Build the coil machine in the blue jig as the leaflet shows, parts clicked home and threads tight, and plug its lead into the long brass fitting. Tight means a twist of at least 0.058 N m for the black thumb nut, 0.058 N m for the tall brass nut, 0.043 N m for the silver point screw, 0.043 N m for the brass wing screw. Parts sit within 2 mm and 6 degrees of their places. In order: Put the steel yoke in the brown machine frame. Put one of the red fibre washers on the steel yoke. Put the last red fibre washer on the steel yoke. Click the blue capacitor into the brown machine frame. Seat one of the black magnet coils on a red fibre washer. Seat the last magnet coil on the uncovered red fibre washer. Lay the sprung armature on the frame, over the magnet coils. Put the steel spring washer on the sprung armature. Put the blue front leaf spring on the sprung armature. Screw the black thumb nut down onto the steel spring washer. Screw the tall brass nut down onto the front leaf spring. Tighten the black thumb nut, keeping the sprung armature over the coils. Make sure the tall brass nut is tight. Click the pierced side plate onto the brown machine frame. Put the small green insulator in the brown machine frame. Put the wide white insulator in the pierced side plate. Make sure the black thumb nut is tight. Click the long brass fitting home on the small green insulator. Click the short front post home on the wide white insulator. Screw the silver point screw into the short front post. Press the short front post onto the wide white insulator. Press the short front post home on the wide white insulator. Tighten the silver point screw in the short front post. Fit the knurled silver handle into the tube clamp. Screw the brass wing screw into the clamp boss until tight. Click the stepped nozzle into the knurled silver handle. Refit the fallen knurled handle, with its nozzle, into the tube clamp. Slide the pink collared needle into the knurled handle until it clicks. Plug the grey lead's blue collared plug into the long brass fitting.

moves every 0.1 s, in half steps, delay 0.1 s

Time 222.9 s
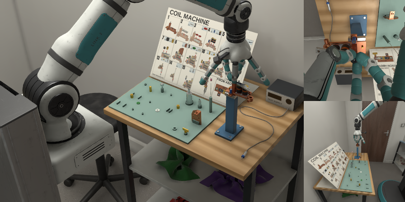C536 R555733592500600500529500596006t500491645i602467638m510502643r497513646l399467639e481621543

R504498500500600498500i493502504m478492487r509474482l503501502
R504498500500596498500t501526479i493502504r509473481l505501503
R504498498502564500500t501526479i493502504m478492486l505502503
R506498498502526500500t501526479i494502503l503501502
R506498496t501527479i495502502l502501501
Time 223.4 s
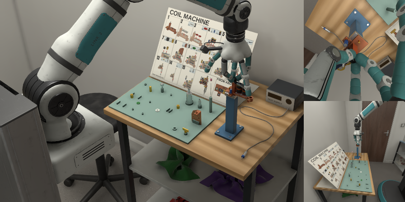C536 R555733592500600500580500559005t500491645i592470644m508504644r494512646l405469643e481621543

hold
Rt501522484m485491489r511479485
Rt500509495i501499500m494497497r505491495l499500500
Rt500499500i502499499m501500500r501500500
Rr500501500
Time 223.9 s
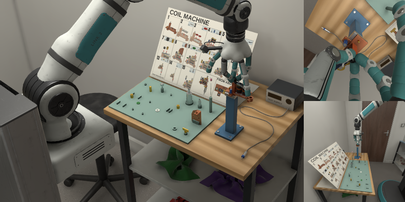C536 R555733592500600500581500559007t500488647i590471644m509504645r493512647l405469643e481621543

Rt500500499m499501499
Rr499501500
Rt500499499m499503500r498502500
Rt500499499m499504500r498503500
Rt500499499m499504500r498502500
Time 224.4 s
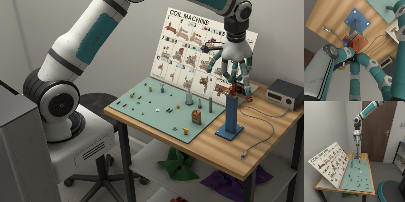C536 R556733592500600500581500559012t500486646i591470644m511505644r492514646l405469643e481621543

Rm499503499r499500500
R500498496500498500500t500500499m498502499r500499500
R498498496500466500500
R498498498500426500500
R500498498500406500500
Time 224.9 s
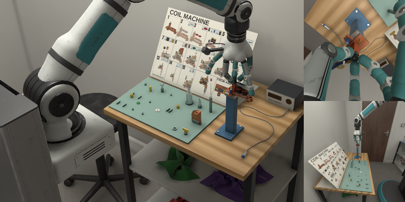C536 R556733592500600500569500572015t500485645i591470644m510510644r491514646l405469643e481621543

R500498498500404500500m499498500
R498498498500404500500t500500501
R498498498500406500500m500497500
R498498498500438500500m500497499
Rt500501500
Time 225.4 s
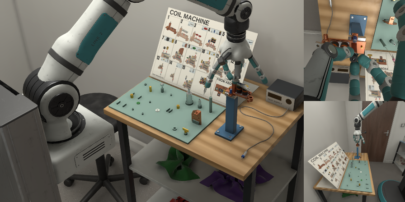C536 R555733592500600500488500599013t500485646i591470644m510508644r491514646l405469643e481621543

R504500498500496498500
hold
hold
R504500500t500499501i522493485m499505503r500499500l483494487
Rt500503501m497502503r502496500l482494486
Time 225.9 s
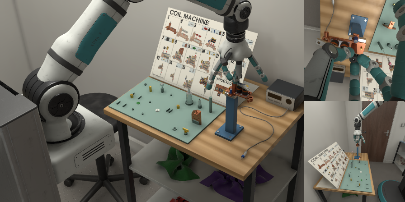C536 R555733592500600499486501599013t500486646i595469642m510508644r491514646l402468641e481621543

hold
Rt500504500m497497500r503496500
R504502500502500500500t500499500m496495500r500500499
Rt500506497m497496497r503495497
Rt500517489i496501504m491488490r509486490l502501502
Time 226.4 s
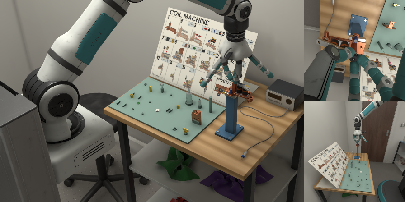C536 R555733592500600500486500599010t500487647i613463629m507509648r491512647l387464630e481621543

Rt500527481i494502505m486482483r515479484l505502505
R504500500502506498500t500529478i494502505m484480481r516478481l507502506
R504500500502538498500i494502505l507502506
R504498500500574500500t500527479i494502505m482484483r512477482l506502505
R504498500500594500500i494502505m480486484r510476483l506502505
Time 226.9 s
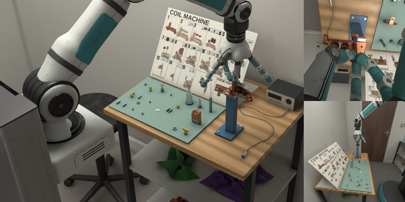C536 R556733592500600500512500599006t500491645i605466636m510503644r498513645l395466636e481621543

R502498500502600498500t500525480i494502504m479489484r508474482
R502496500502600498500i494502504m478490484r507474482
R504496500500596500500
R504498498500564500500t501526480i495502503m478490485r507473482l501500501
hold
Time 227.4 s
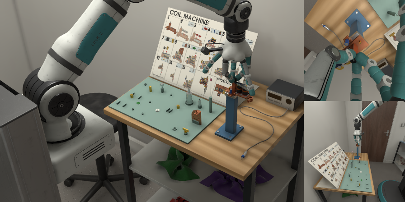C536 R555733592500600499579501561005t500490645i597468642m509503644r496512646l399467640e481621544

R504496496
Rt501526480i497501501m478491485r508473481
Rt501526480i497501501
Rt501519487i499500501m485492490r508480487
Rt500506497i501499500m496497498r503494497
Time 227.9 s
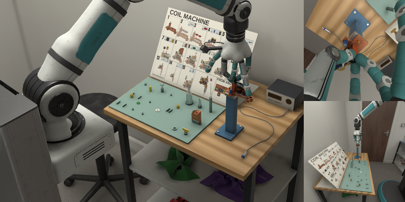C536 R555733593500600500580500560005t500490645i592470644m507504644r493512646l401468641e481621543

Rt500499500i502499499m501499500r502501500l499500500
Rm501500500r501501500
Rt500500499
Rm499501499r499501500
Rt500498499m500503499r497503500l501500501
Rt500497498m500504498r497504499l500499500
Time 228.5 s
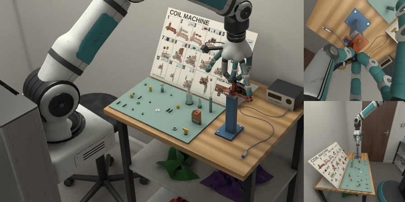C536 R556733592500600500580500559011t500487646i594469643m511505646r494513647l401468641e481621543

Rr498502500l501500501
R500498498500502500500t500499500m500503499l501500500
Rl500501500
Rl499500499
Ri504499497m500501501l496499498
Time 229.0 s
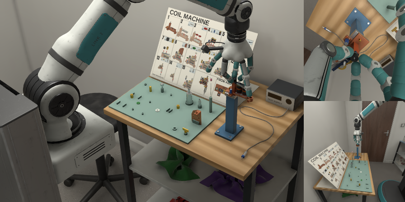C536 R556733592500600500581500559017t500484645i594469643m512510644r492516647l402468641e481621543

Rt500499501i511497493m500503502r499499500l491497493
Rt500498501i513496491m499504502r498499500l489496492
Rt500498501i513496491r498499500l491497493
Ri509497493m499503501l493498494
Ri506498495m500502501
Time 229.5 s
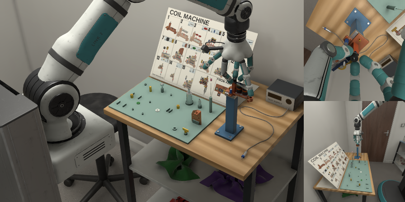C536 R556733592500600500581500559019t500482646i610464632m511513646r490515647l390464632e481621543

Rt500499500r499500500l498499498
Rl497499497
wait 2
Rt500502500m499499500r501498500
Rt500504500m497496500r503496500
Rt500504500
Rt500504500m497496500r503496500
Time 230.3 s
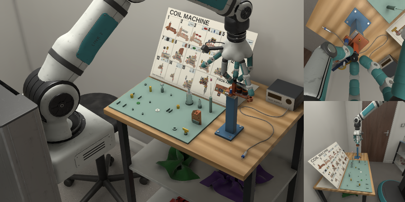C536 R556733592500600500581500559014t500485646i612464630m509512647r491512647l389464631e481621543

Rt500504500m497496500r503496500
Rt500501500m497496500r503495500
Rt500506496m496495496r504495496l499500499
Rt500517488i498501502m490487489r510487489l501500501
Rt500527480i495502505m485480482r515480481l504501504
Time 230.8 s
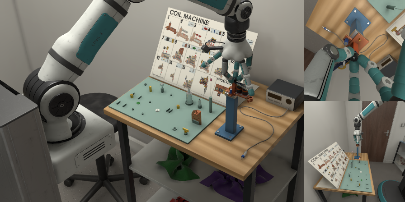C536 R556733592500600500581500559009t500487646i612464630m507509646r493510647l389464631e481621543

Rt500527480i493502506m485479482r515479481l507502505
R500496496500496500500i493502506m485480482l507502506
R500496496500480500500t500521486i494502505m489484487r510482487l506502505
R500496496500466500500t500519487i494502505m490485488r509483488l506502504
R500496496500474500500t500522484m488483486r510480485
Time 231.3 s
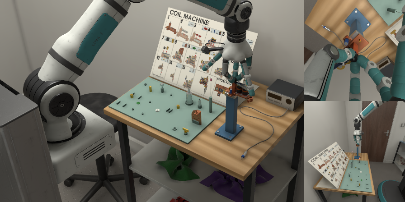C536 R556733592500600500573500569007t500488645i603467638m507509646r494510646l398467639e481621543

Rt500525482m486481484r512478483
Rt500526481m486480483r512477482l505502503
Rl506502503
Rl506502503
hold
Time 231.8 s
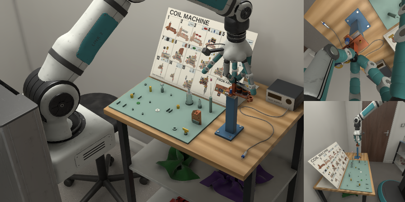C536 R556733592500600500569500572007t500488645i600468640m506509646r494510646l407470643e481621543

R500496496500488500500l504501502
R500496496502466500500
R500496496502462500500
R500496496500478500500
hold
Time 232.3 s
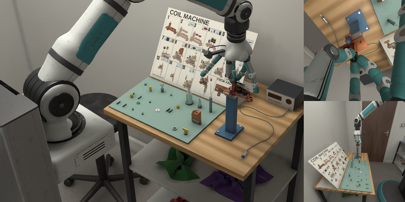C536 R556733592500600500553500585007t500488645i600468640m506509646r494510646l410471645e481621543

Ri499500501r511476482
hold
R500496496500484498500
R500496496500452498500
R502496496500428500500
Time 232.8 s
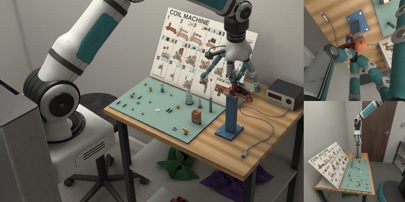C536 R556733592500600500539500592007t500488645i598468641m506509646r493510646l410471645e480621543

R502496496500420500500
R502496496500438500500
R502496496500468500500
hold
Rm488480483r513476480
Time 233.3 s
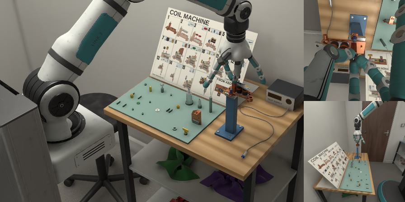C536 R556733592500600500497500600007t500488645i598468641m505509646r493510646l411471645e481621543

hold
Rt500514491m494489492r507487491
Rt500501500i501500500m499500500r500499500
Rt500499500m500501500r499500500
Rr499500500
Rt500499499m500500499r500500499
Rt500499500i499500501r500500499
Rt500497500m501501499r499501499
Rt500497500i499500501m501501499r499501499
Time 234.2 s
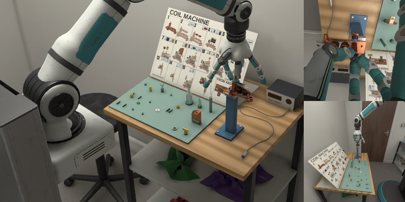C536 R556733592500600500497500600012t500486645i598468641m507511646r492512647l411471645e481621543

Rt500496500m501501499
hold
R502498498500522500500i501500500
R502498498500564500500
R500498498500594500500t500499501i505498496m501501501r499501501l493498497
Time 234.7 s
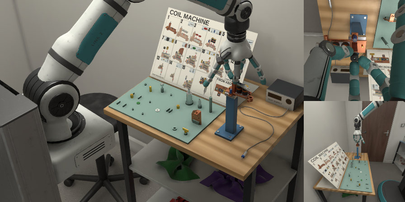C536 R556733592500600500509500600016t500483645i597468642m508512645r491513646l411471645e481621543

R498498498500602500500t500501501i507498495l490497495
R498498498500604500500i506498496
R498498498500604500500i507498494m501501500l491497494
R498498498500580498500t500500501i507498494m501501501l491497493
R500498498500540498500t500499501i504499496l489497491
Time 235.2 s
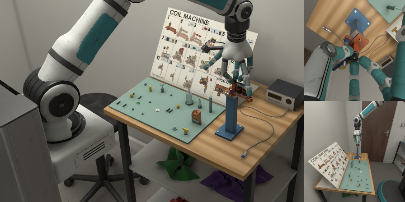C536 R556733592500600499588500548017t500483646i605466636m509514646r490514647l397467638e481621543

Ri508497493l491497493
Ri507498494l493498494
hold
Ri503499497
R498498498
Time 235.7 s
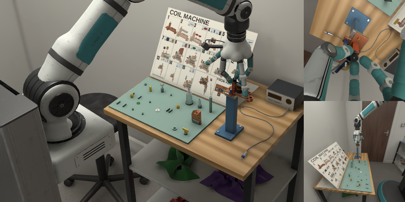C536 R556733592500600499590500544018t500483647i611464631m510514647r490514647l388464629e481621543

hold
R498498498i502499497
Ri503499497
hold
Ri502499498
Rt500504500i502499498m498496500r502497500
Rt500505500m497495500r503496500
Rt500506500r503496500
Rt500506500m496495500r503495500
Rt500502499m499498499r501499499
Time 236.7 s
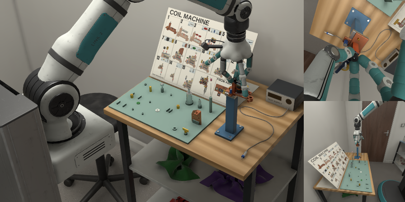C536 R556733592500600499590500544011t500487648i611464631m508511648r492511648l388464629e481621543

Rt500512492i500501500m493490493r507491493l502501502
Rt500523483i497501502m487482485r513483485l506502505
Rt500529477i494502505m483477479r516477480
R498498498502476500500t500526481i494502505m484481483r514479483l506502505
R498498498500434500500t500527479i496501503m483479481r515477481l506502505
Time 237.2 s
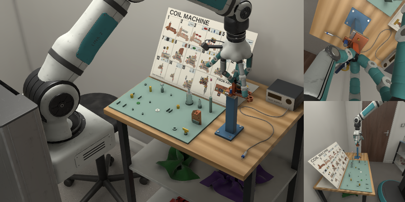C536 R556733592501600500587500550007t500489646i603467638m507509647r493510647l393465634e480621543

R500498498500404502500i498501502r515477480l506502505
R500498498500394502500i498500501l506502504
R500496498500416500500r517479481l506502504
R500496498500458500500r517480481l507502504
R500498498500488500500i497501502l507502504
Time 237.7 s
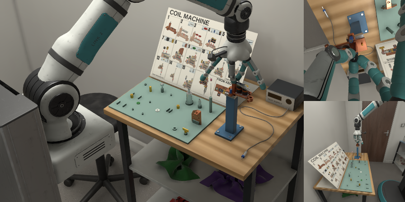C536 R556733592500600500532500595007t500489646i599467640m506509646r492509646l402468641e481621543

hold
Ri496502502l505502503
R500496498500494500500
R500496498500456500500i498501501l504501502
R500498498500422500500i496501502r517480481l502500501
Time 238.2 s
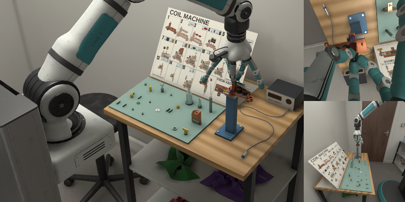C536 R556733592500600500526500597007t500489646i595469642m507509646r492509646l409471644e481621543

R502498498502440498500
R500496498502476500500
R500498498500496500500i497501501r518480481
hold
hold
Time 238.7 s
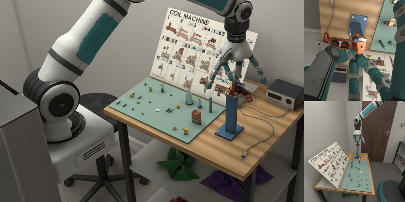C536 R556733592500600500491500600007t500489646i590471645m506509646r492509646l410471645e481621543

R500498498500484500500
R500496498500468500500
R500496498500476500500
R500498500502490498500
R500498498
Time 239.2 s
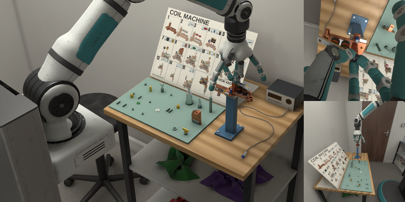C536 R556733592500600500476500597007t500489646i589471645m506509646r492509646l410471645e481621543

R500498498500500500500
hold
hold
R500498498500478500500
R500498498500460500500
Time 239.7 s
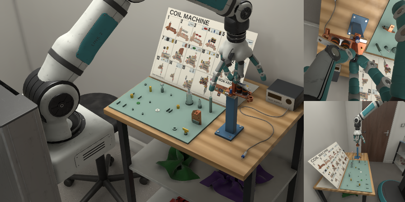C536 R556733592500600500475500597007t500489646i589471645m506509646r492509646l410471645e481621543

R500498498500470500500
Rt499526480r520480480
hold
Rt499526480r522480479
hold
Rt499526480m487478482
Rt499526480r523480479
Rt498526481
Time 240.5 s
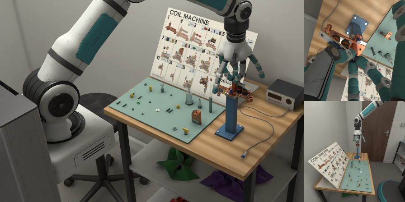C536 R555733592499600499459500591007t500489646i589471645m504510646r490509646l410471645e481621543

R502498500502506498500t498526481
R502498500502534498500t498526481
R502498500502556500500t498526480
R500498498500540500500t498526480m485479481r520480479
R498500498500514500500t498526480m482480480r517480480
